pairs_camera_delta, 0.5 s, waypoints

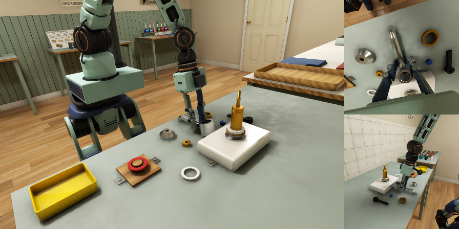R 91 26 708, 20 94 29, 76 -34 56, 34. Base. Camera 374, -6 -90 -44

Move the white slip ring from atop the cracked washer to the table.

position x=+2 y=-124 z=-76 rotation rx=+1.0 ry=-0.3 rz=+0.6
